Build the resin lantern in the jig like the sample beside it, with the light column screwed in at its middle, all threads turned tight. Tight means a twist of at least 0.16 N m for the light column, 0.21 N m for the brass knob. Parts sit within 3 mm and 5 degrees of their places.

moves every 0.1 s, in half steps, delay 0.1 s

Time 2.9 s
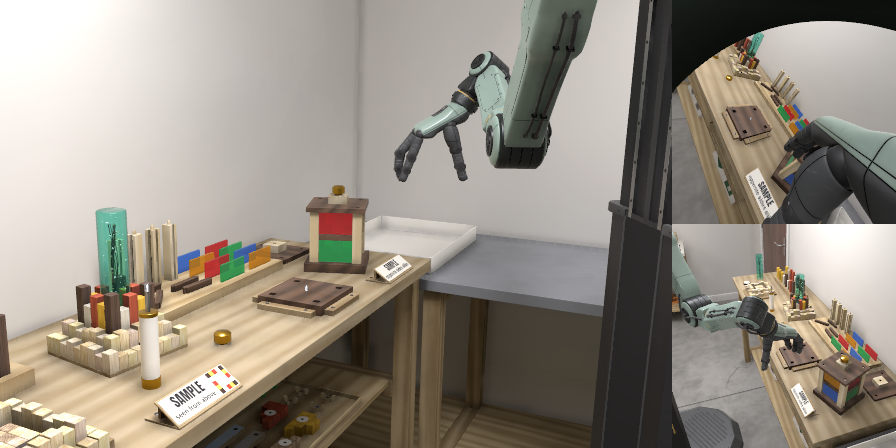C512 R555560652500600500400500493115t519487648i527625649m505626650r484626645e583534580

hold
Rm500498500
Ri497500500m500477498r500488501
Ri495500500m501448482r500451492
Ri493500499m502436455r502430465
Rm502453450r503440438
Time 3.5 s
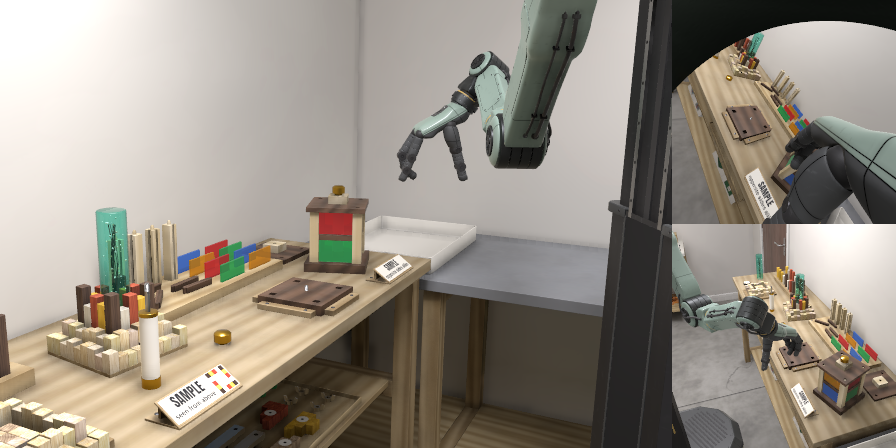C512 R555560652500600500400500493092t519487648i522623649m506573630r483576636e583534580

Rm502480464r504472445
hold
Rm500498492r500500491
Rm500500494
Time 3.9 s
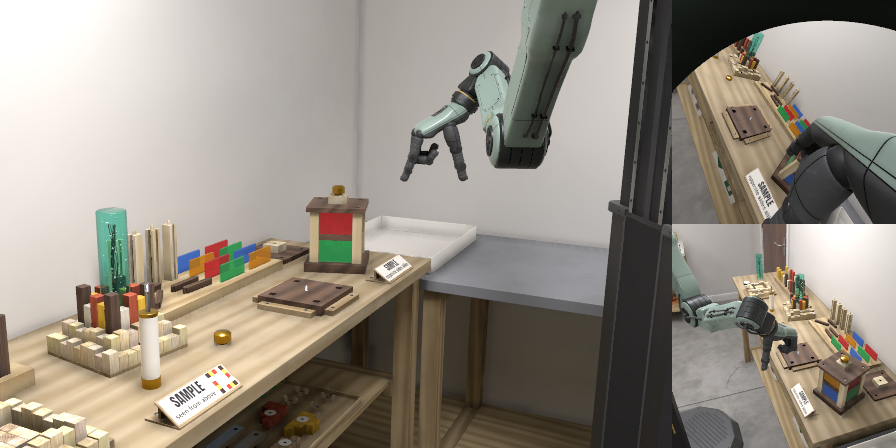C512 R555560652500600500400500493080t520487647i520621650m508553594r487548581e583534580

R496498509m500500496
R491498525
R487498540
R483500553
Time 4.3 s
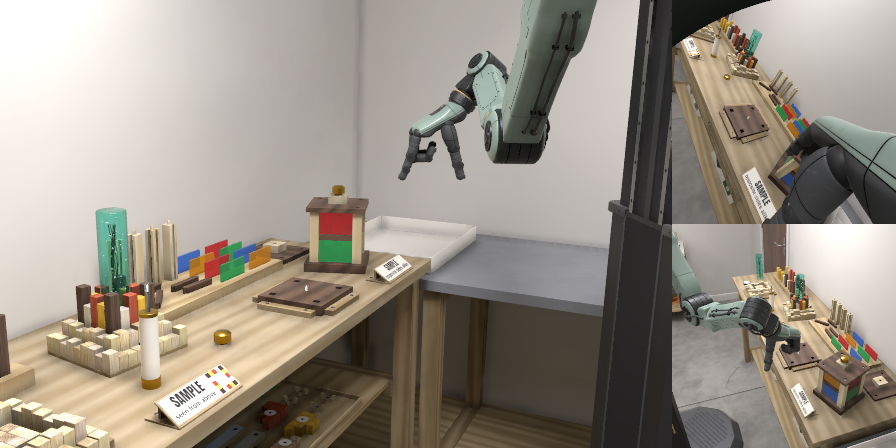C512 R553560657500600500400500492080t520487647i520621650m508553590r487548580e582530584

R485500551
R489502540
R493500522
R497498507
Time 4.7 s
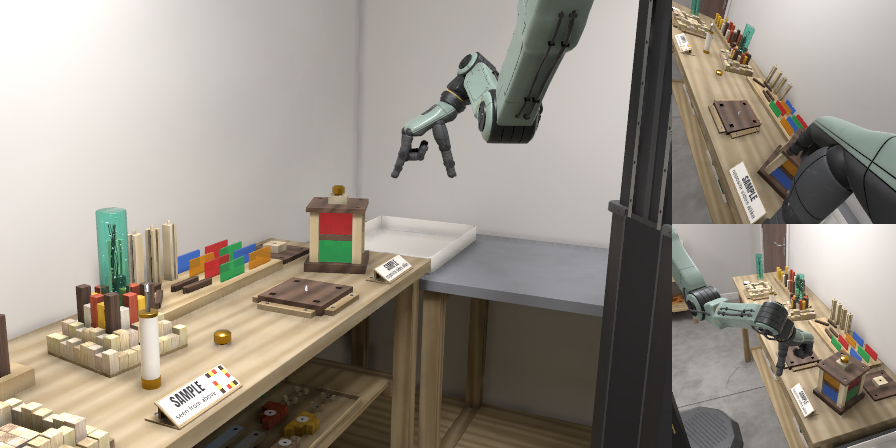C512 R550560666500600499400500492080t520487647i520621650m508553590r487548580e581522590

hold
R500500500
hold
B503500497
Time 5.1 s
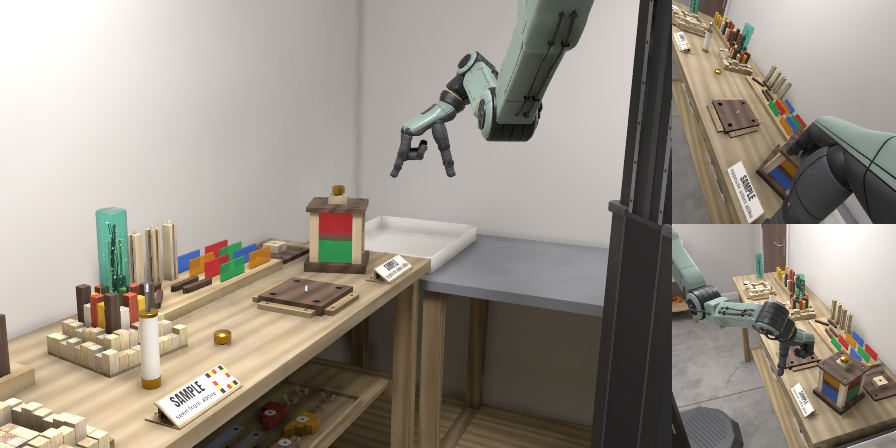C512 R550560667500600500400500493080t520487647i520621650m508553590r487548580e581523590

B513500490
B525500481
B536499473
R492502500 B544499466
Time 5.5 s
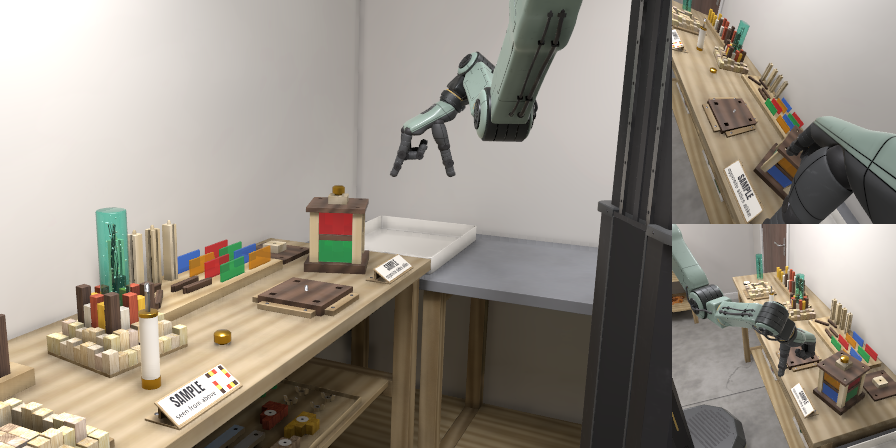C512 R549560668500600500400500498080t520487647i520621650m508553590r487548580e575523591

B550498462
B553498459
B553498460
B550498463
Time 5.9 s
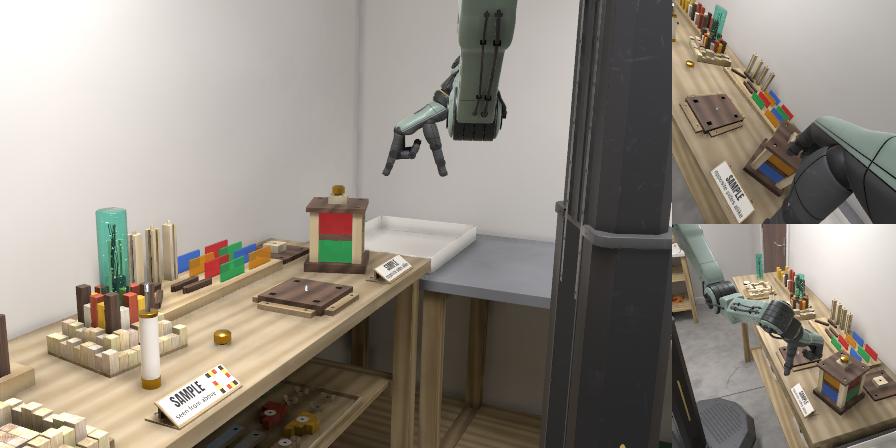C512 R545560674500600500401500510080t520487647i520621650m508553590r487548580e562523593

B544498467
B536499474
R504498499 B525499482
R504498499 B513500490
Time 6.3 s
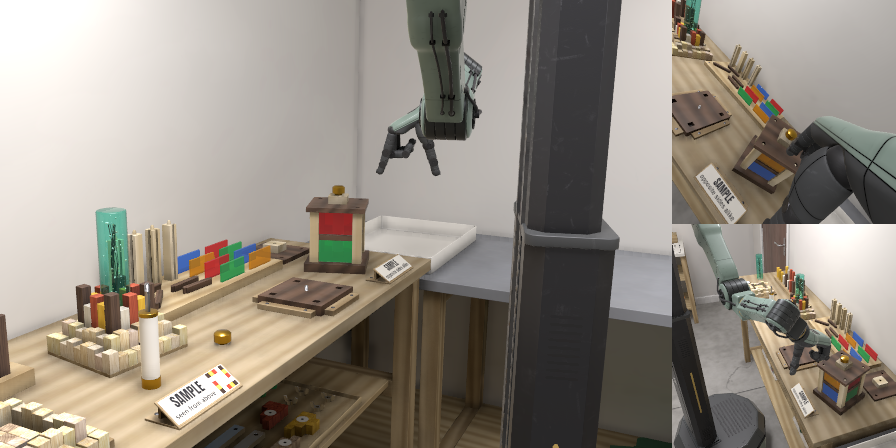C512 R542560677500600500402500519080t520487647i520621650m508553590r487548580e552523596

hold
hold
hold
hold
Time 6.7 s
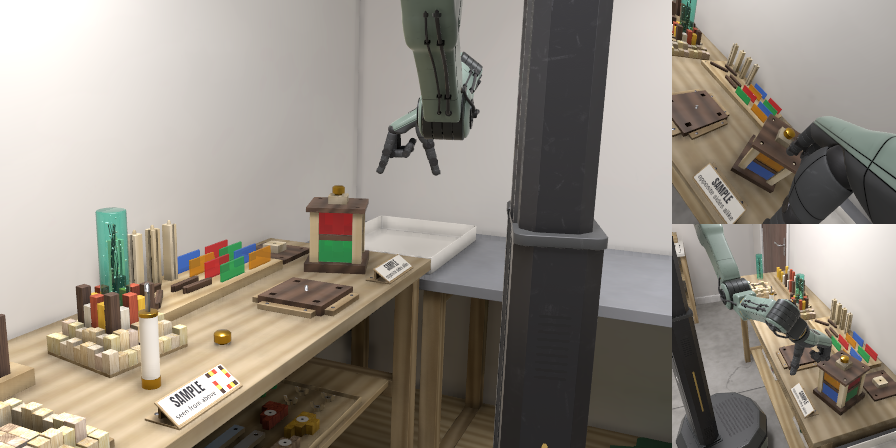C512 R543560677500600500402500519080t520487647i520621650m508553590r487548580e552522596

hold
hold
hold
hold
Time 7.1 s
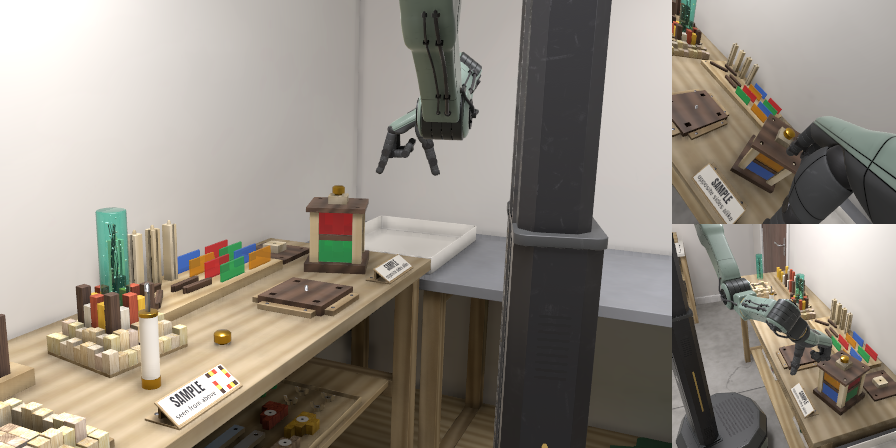C512 R542560678500600500402500519080t520487647i520621650m508553590r487548580e552523596

R495476497t500503501i500497500
R485454495500502500500t500507501i500494500
R462452488t500510501i500492500
R440462481500502500500t500511500i500494499
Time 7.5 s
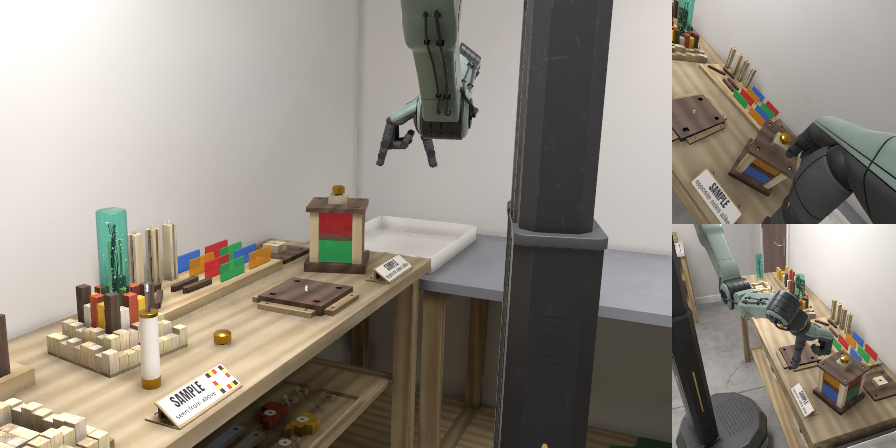C512 R539553676500600500402500520070t520494649i520613651m508553590r487548580e550523596

R422480473500504500500t500510500i500493499
R409500470498506500500t500510500i500492500
R403510469498506500500t500510500i500490500
R403514469t500511500i500489500
